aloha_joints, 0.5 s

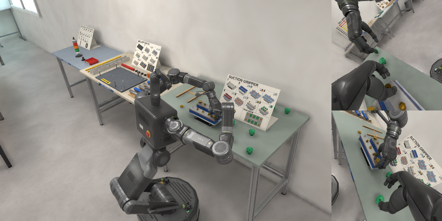R joints 120 82 -94 127 104 -66 2, 379 -261 1003, 0 0 -100, 70 71 0, 47, tips 15 16 125, 24 77 126, 6 77 126, -10 40 66, -21 39 59. L joints 106 14 -94 90 117 -55 -31, 423 -105 953, 0 0 -100, 17 99 0, 35, tips 26 -23 124, 24 -73 125, 6 -73 125, -10 -40 66, -22 -40 59. Torso joints 225. Base. Camera -577 -1288 2066, 39 74 -55, 85 -52 -11
[1.849, 0.250, -1.645, 1.570, 2.051, -0.961, -0.536, 0.36, 0.026, -0.023, 0.124, 0.024, -0.073, 0.125, 0.006, -0.073, 0.125, -0.010, -0.040, 0.066, -0.022, -0.040, 0.059, 2.089, 1.431, -1.645, 2.221, 1.807, -1.156, 0.027, 0.49, 0.015, 0.016, 0.125, 0.024, 0.077, 0.126, 0.006, 0.077, 0.126, -0.010, 0.040, 0.066, -0.021, 0.039, 0.059, 0.225, 0.000, 0.000, 0.000]

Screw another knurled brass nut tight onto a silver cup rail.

[1.833, 0.212, -1.633, 1.490, 2.059, -0.988, -0.575, 0.34, 0.014, -0.019, 0.124, 0.024, -0.072, 0.126, 0.006, -0.073, 0.125, -0.010, -0.040, 0.066, -0.021, -0.040, 0.059, 2.088, 1.434, -1.646, 2.220, 1.809, -1.156, 0.023, 0.49, 0.015, 0.015, 0.125, 0.024, 0.077, 0.126, 0.006, 0.078, 0.126, -0.010, 0.040, 0.066, -0.021, 0.039, 0.059, 0.225, 0.000, 0.000, 0.000]
